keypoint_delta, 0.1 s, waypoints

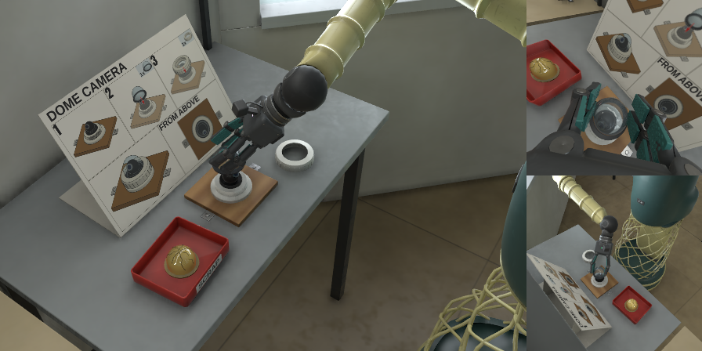R -94 894 913, -70 71 0, -1 -1 100, 55. Camera 1017, -1 73 69, 100 1 0

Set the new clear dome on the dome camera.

R501502500499499504499500495
